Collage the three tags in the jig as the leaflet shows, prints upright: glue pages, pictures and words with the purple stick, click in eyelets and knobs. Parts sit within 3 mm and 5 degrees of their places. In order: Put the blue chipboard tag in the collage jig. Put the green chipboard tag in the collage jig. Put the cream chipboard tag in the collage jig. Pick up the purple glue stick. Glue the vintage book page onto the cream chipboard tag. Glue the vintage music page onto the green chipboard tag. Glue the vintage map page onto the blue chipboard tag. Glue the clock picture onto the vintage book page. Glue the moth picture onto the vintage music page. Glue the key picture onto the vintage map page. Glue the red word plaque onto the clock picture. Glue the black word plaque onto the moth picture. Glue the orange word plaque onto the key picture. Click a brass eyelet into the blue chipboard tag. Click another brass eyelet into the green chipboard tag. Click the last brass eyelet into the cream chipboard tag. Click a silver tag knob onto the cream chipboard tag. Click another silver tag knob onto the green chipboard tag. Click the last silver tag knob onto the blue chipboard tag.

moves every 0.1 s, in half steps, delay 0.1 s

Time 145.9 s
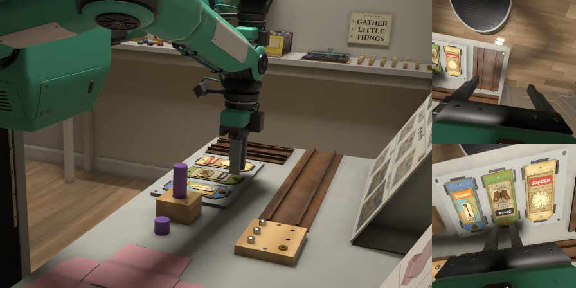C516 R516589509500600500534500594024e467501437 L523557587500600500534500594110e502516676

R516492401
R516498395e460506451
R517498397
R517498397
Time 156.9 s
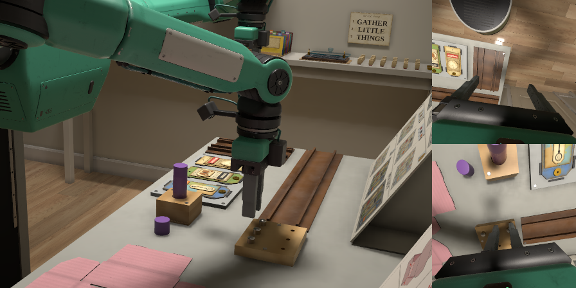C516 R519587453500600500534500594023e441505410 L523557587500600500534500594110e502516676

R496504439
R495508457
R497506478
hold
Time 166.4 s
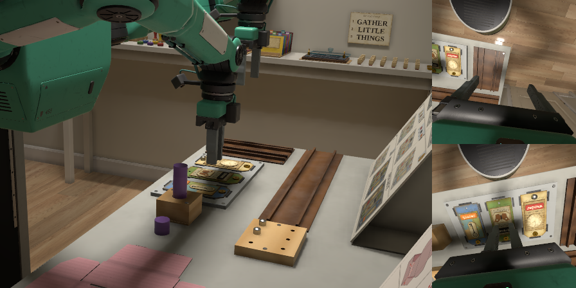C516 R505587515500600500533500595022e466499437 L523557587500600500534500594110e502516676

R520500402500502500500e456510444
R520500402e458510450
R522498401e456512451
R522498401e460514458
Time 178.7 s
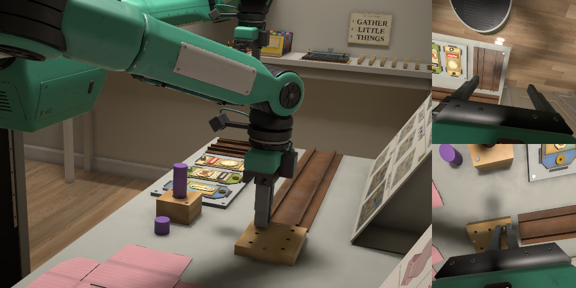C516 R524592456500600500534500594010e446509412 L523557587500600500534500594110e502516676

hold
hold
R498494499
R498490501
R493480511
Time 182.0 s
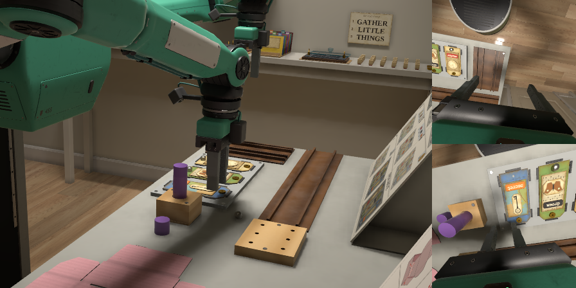C516 R506588483500600500534500594032e449502416 L523557587500600500534500594110e502516676

R534512446
R531510449
R524508461
R515506474
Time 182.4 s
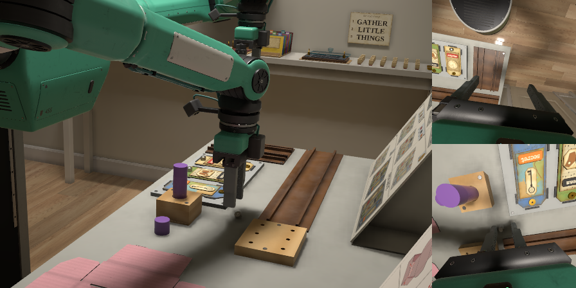C516 R514591472500600500534500594032e447507413 L523557587500600500534500594110e502516676

R507502488
hold
R498498499
hold
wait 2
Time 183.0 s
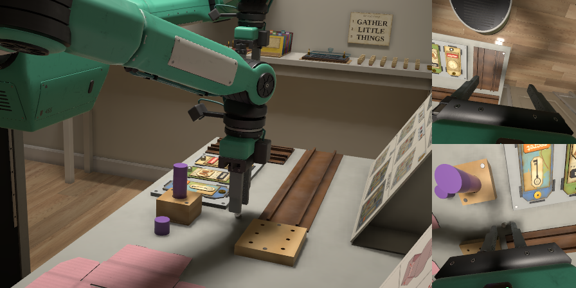C516 R515592470500600500534500594032e446507413 L523557587500600500534500594110e502516676

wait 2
R498496501505512503490e500498500
R496494499509526503500
R496492499512536505500
R496490499516542506500
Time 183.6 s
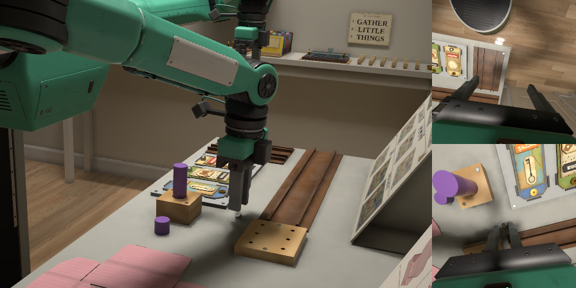C516 R515591470498600506549496587022e445507412 L523557587500600500534500594110e502516676

R496488499517546507500
R496488499519548507500
R496488499519552507500e479504485
R493488496519556509500
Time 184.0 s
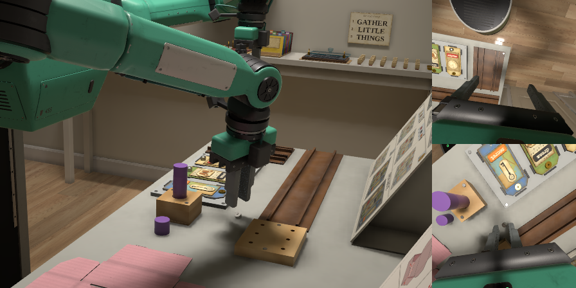C516 R514589470497598520577489562022e440509408 L523557587500600500534500594110e502516676

R494492494521558508500
R493498492521556508500
R494504494521556508500
R497508497519556509500
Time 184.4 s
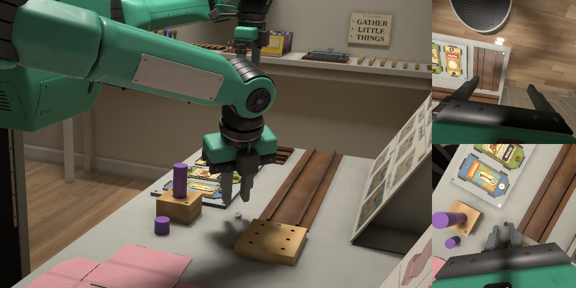C516 R513588468502594534596488527022e435511404 L523557587500600500534500594110e502516676

R498508499519554509500e475508487
R499508498519550507500
R500504500516546506500
R499504498516542506500
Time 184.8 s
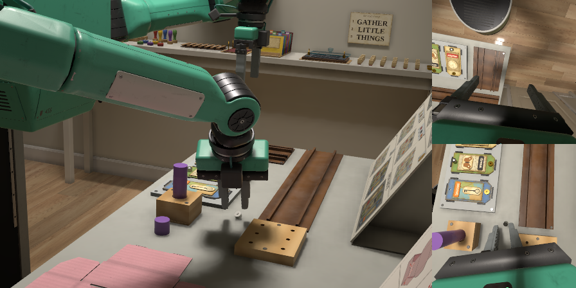C516 R514590468512589545599494486022e428513401 L523557587500600500534500594110e502516676

R500504500514538506500
R499504498512530505500
R500500500507516502500
R498498501502506499500
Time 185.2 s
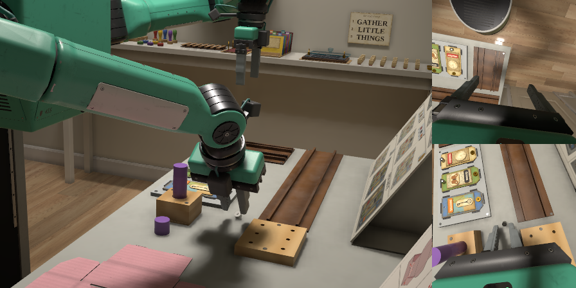C516 R514591467520585549592500461022e424515399 L523557586500600500534500594110e502516676

hold
hold
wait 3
R502506506
R503516510
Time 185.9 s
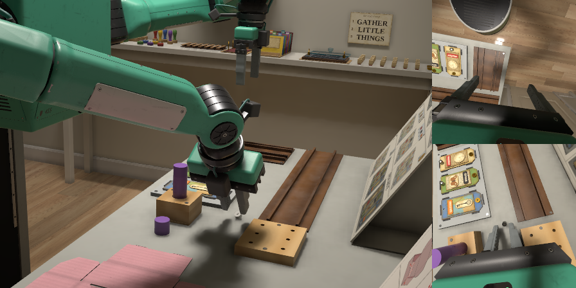C516 R514591467521584549592500460022e423515398 L523557586500600500534500594110e502516676

R503518511
R503514510
R502508506
R499502502
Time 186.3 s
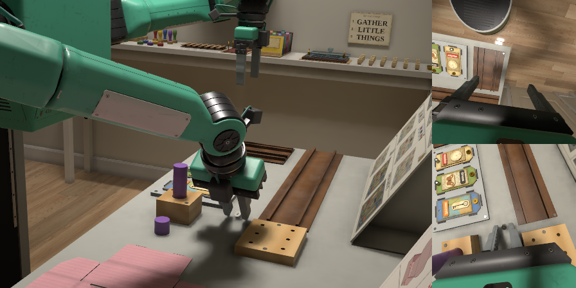C516 R515595469521585549592500460022e426517399 L523557586500600500534500594110e502516676

hold
R498498501
R498498501500500500487
hold
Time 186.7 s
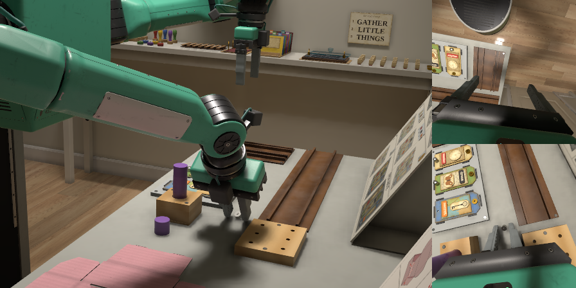C516 R515595470521585549592500460014e426517399 L523557587500600500534500594110e502516676

hold
hold
R498498501500500500497
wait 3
R498492501 L497500482489500503500
R498486501502500499500 L499502461476500509460
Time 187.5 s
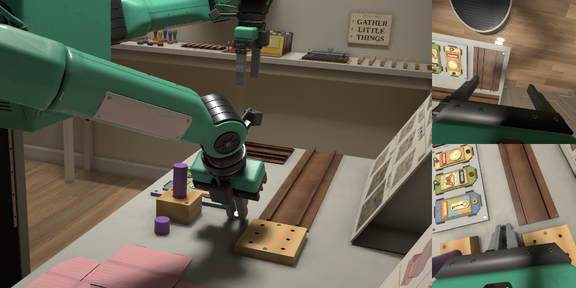C516 R515595470521585549592500460011e426517399 L523557586500600499534501594110e502516676

R499476502509500495500 L499504442466500512460
R501466504520498492500 L500506423462500514460
R500454508530498489500 L501508406457500515460
R503444511533498486500e469528486 L502508391453500516460e523526474
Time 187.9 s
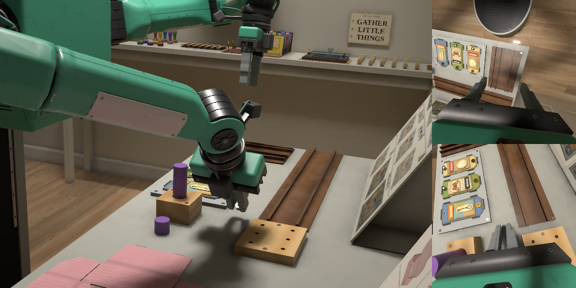C516 R515589470524578558592501461011e421521397 L523559572490596474533528590058e505521674

R508436527537496485500 L501508387449500519477e526530469
R515432542541496483500 L502504389448500520500e525540472
R521440554543498483500 L504504388445500519500e524552468
R526446565545498482500 L504502388445500519500e524564463
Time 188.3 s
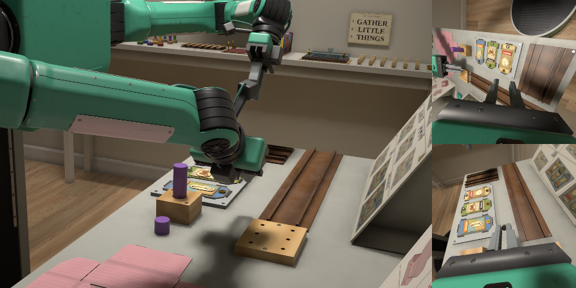C516 R517577476529559575593501463011e417526396 L524561550479581445527559576024e509526669

R527454567545496482500 L502502391445498519500e524570455
R522458560543496483500 L503500393445498519500e522582447
R518464551539498484500 L503500393447500518500e519594440
R514468540537498485500 L504500396449500518500e514602429
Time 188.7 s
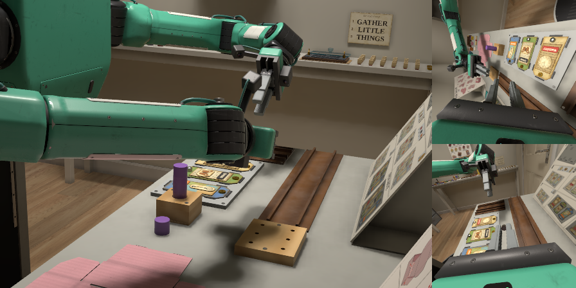C516 R523566490533524591594501466011e422543399 L526561523469545416515590542024e515546656

R509476531532498488500 L504500409455498516500
R506482521526500490500 L503498426458498515500
R502488512515500493500 L500494446464500513500
L500494465470500511500
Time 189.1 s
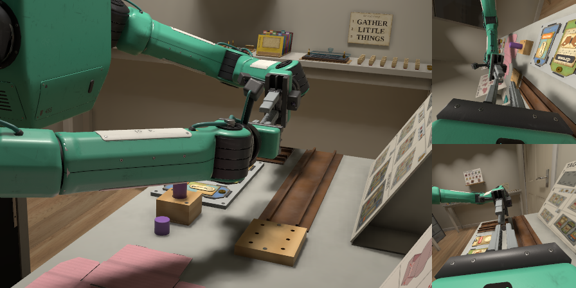C516 R526562495534503594594500466011e424552401 L527562506466515407505599514024e515562645

L499496484481498506500
L499498496
hold
hold
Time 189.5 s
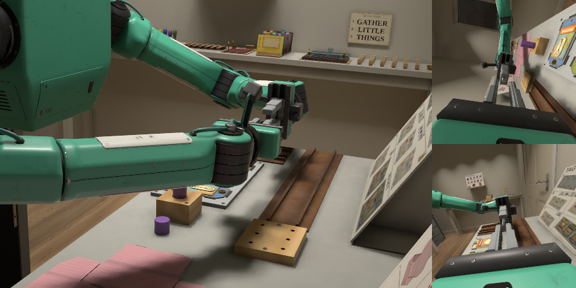C516 R526561496534500594594500466011e424554402 L527561502466500406500600500024e513573639

hold
hold
R499498502
R499498504 L499500502
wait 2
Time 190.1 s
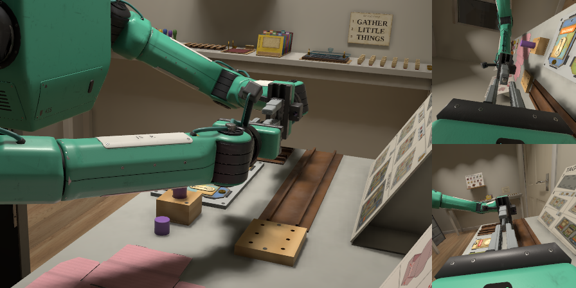C516 R526561496533500594594500467011e424554402 L527561502466500406500600500024e512573639

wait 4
L495498491500500500493
L490496480
L489496476
L492496480
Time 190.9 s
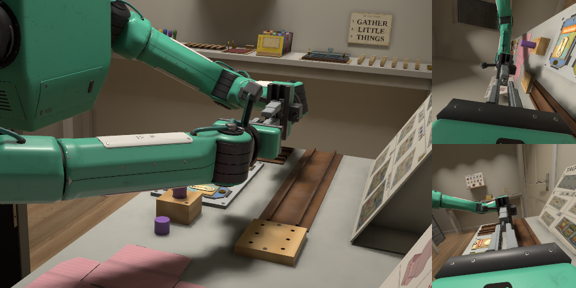C516 R526561496534500594594500466011e424554402 L526561499466500406500600500017e513573637

L495498489
hold
hold
L498498499
L497498497
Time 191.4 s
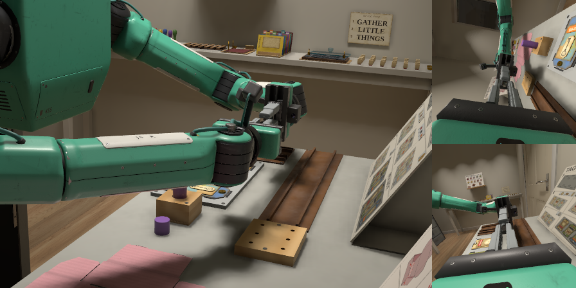C516 R526561496534500594594500466011e424554402 L526561497466500406500600500017e514573635

L496498495
hold
hold
L497498497500500500483
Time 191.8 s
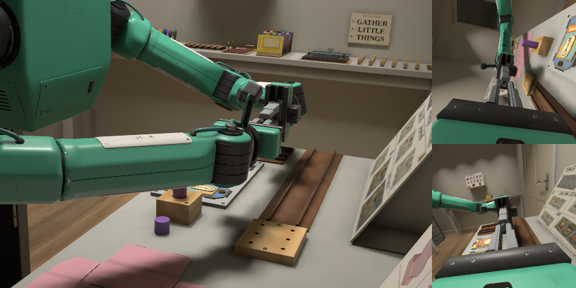C516 R526561496534501594594500466011e424554402 L526561496466500406500600500017e514573635

hold
hold
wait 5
R499496504 L498500499
R499498502 L499498502500500500500e504496499
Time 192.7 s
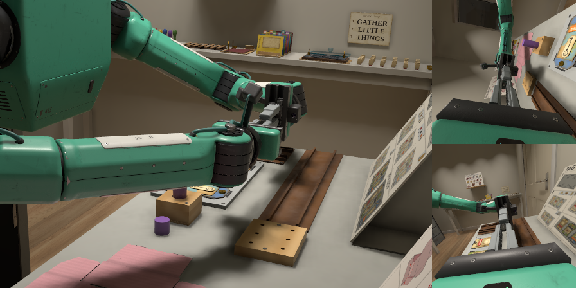C516 R526562495534501594594500466011e424554402 L526561496467500406500600500010e514573635

R499498502500500500500 Le504496499
R498498501500500500519
hold
hold
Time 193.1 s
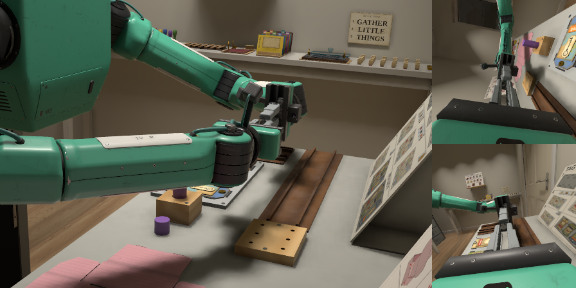C516 R526562496534501594594500466026e424554402 L526561496466500406500600500010e514573635

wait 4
R498498499
R496498495
R495498489
R492498488
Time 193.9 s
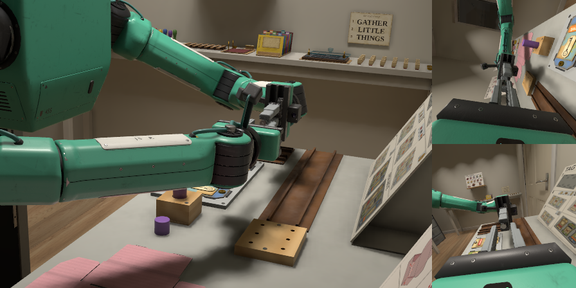C516 R525562494534501594594500466030e423554401 L526561496467500406500600500010e514573635

R493498490
R496498493
hold
hold
